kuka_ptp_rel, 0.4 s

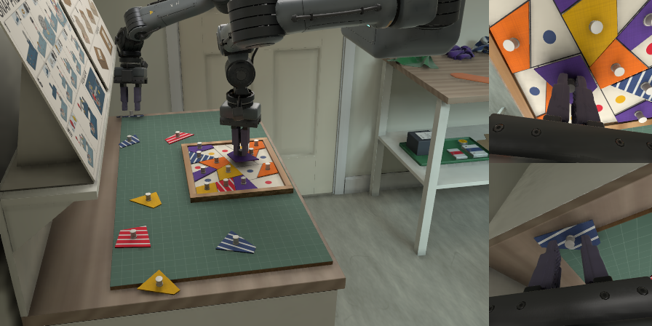R joints 80 25 -137 20 -42 57 38, 652 -428 888, 8 30 -95, -97 26 0, 30. L joints 87 5 -110 100 -70 -6 71, 368 -21 901, 0 0 -100, 92 -40 0, 10. Torso joints 470. Base. Camera 574 1246 1499, -15 -88 -44, -99 17 -1

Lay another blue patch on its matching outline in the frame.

R: PTP_REL {A1 -1.59, A2 -0.95, A3 -1.79, A4 -1.88, A5 3.26, A6 1.42, A7 2.68}
L: PTP_REL {A1 -1.24, A2 -0.04, A3 -0.75, A4 -1.31, A5 1.21, A6 -0.78, A7 -1.29}
L: GRIP(0.5)
